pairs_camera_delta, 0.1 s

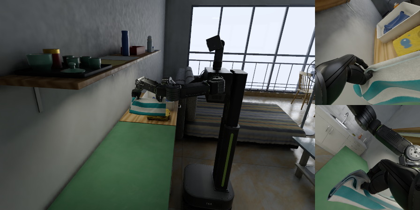R 26 -35 1392, -18 98 1, -37 -6 -93, 4, tips 13 27 105, 18 44 106, 3 43 108, -10 37 101, -23 39 92. L -162 -49 1421, -14 90 41, 35 43 -83, 0, tips 17 -42 101, 17 -61 105, 2 -48 109, -11 -46 102, -24 -70 92. Base. Camera 1500, 2 -94 -35

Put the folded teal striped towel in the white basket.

R: position x=+1 y=-1 z=+0 rotation rx=-0.1 ry=+0.0 rz=+0.1 grip=-4 thumb thumb_x=+7 thumb_y=+47 thumb_z=-30 index index_x=-4 index_y=-28 index_z=-17 middle middle_x=+3 middle_y=-18 middle_z=-11 ring ring_x=+0 ring_y=-4 ring_z=-2 little little_x=+0 little_y=+0 little_z=+0 | L: position x=+0 y=-1 z=+0 rotation rx=-0.1 ry=-0.2 rz=+0.0 thumb thumb_x=+2 thumb_y=-32 thumb_z=-25 index index_x=+1 index_y=+15 index_z=-4 middle middle_x=+3 middle_y=+23 middle_z=-13 ring ring_x=+0 ring_y=+1 ring_z=+0 little little_x=+0 little_y=+0 little_z=+0 | base forward=+0 left=-64 turn_left=+0.0
